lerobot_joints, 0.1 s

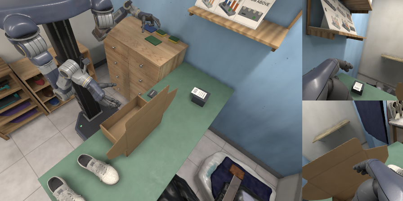R joints -11 17 -1 128 7 -85 73, 481 -58 1170, 39 76 -52, 84 -52 -15, 96, tips 15 -12 123, 21 106 124, 4 106 125, -13 107 122, -28 104 102. L joints -25 -46 116 115 110 -72 6, 231 484 1225, 75 -37 -56, -61 -71 -36, 96, tips 15 12 123, 23 -106 124, 6 -106 125, -10 -40 66, -21 -39 60. Torso joints 698. Base. Camera 893 -340 1769, -35 50 -79, 75 66 8
{"right_j1.pos": -11.5, "right_j2.pos": 16.6, "right_j3.pos": -0.7, "right_j4.pos": 127.9, "right_j5.pos": 6.9, "right_j6.pos": -84.8, "right_j7.pos": 72.6, "right_grip.pos": 100, "right_thumb_x.pos": 14.9, "right_thumb_y.pos": -12.0, "right_thumb_z.pos": 123.1, "right_index_x.pos": 21.1, "right_index_y.pos": 105.6, "right_index_z.pos": 124.2, "right_middle_x.pos": 3.9, "right_middle_y.pos": 106.3, "right_middle_z.pos": 125.3, "right_ring_x.pos": -12.6, "right_ring_y.pos": 106.7, "right_ring_z.pos": 121.6, "right_little_x.pos": -28.2, "right_little_y.pos": 104.4, "right_little_z.pos": 102.2, "left_j1.pos": -25.0, "left_j2.pos": -46.3, "left_j3.pos": 116.3, "left_j4.pos": 114.8, "left_j5.pos": 110.4, "left_j6.pos": -71.5, "left_j7.pos": 5.5, "left_grip.pos": 100, "left_thumb_x.pos": 15.1, "left_thumb_y.pos": 12.3, "left_thumb_z.pos": 123.0, "left_index_x.pos": 23.2, "left_index_y.pos": -105.5, "left_index_z.pos": 124.3, "left_middle_x.pos": 5.9, "left_middle_y.pos": -106.1, "left_middle_z.pos": 125.3, "left_ring_x.pos": -9.7, "left_ring_y.pos": -40.2, "left_ring_z.pos": 66.1, "left_little_x.pos": -21.0, "left_little_y.pos": -38.9, "left_little_z.pos": 59.7, "t1.pos": 698.4, "forward.pos": 0.0, "left.pos": 0.0, "turn_left.pos": 0.0}

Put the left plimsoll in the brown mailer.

{"right_j1.pos": -11.4, "right_j2.pos": 16.6, "right_j3.pos": -0.7, "right_j4.pos": 127.9, "right_j5.pos": 6.9, "right_j6.pos": -84.8, "right_j7.pos": 72.6, "right_grip.pos": 100, "right_thumb_x.pos": 14.9, "right_thumb_y.pos": -12.0, "right_thumb_z.pos": 123.1, "right_index_x.pos": 21.1, "right_index_y.pos": 105.6, "right_index_z.pos": 124.2, "right_middle_x.pos": 3.9, "right_middle_y.pos": 106.3, "right_middle_z.pos": 125.3, "right_ring_x.pos": -12.6, "right_ring_y.pos": 106.7, "right_ring_z.pos": 121.6, "right_little_x.pos": -28.2, "right_little_y.pos": 104.3, "right_little_z.pos": 102.2, "left_j1.pos": -23.7, "left_j2.pos": -45.0, "left_j3.pos": 113.2, "left_j4.pos": 115.1, "left_j5.pos": 107.1, "left_j6.pos": -71.2, "left_j7.pos": 7.1, "left_grip.pos": 100, "left_thumb_x.pos": 15.0, "left_thumb_y.pos": 11.9, "left_thumb_z.pos": 123.1, "left_index_x.pos": 22.6, "left_index_y.pos": -105.6, "left_index_z.pos": 124.3, "left_middle_x.pos": 5.5, "left_middle_y.pos": -106.2, "left_middle_z.pos": 125.3, "left_ring_x.pos": -9.8, "left_ring_y.pos": -40.5, "left_ring_z.pos": 66.1, "left_little_x.pos": -20.8, "left_little_y.pos": -38.9, "left_little_z.pos": 59.5, "t1.pos": 698.4, "forward.pos": 0.0, "left.pos": 0.1, "turn_left.pos": 0.0}
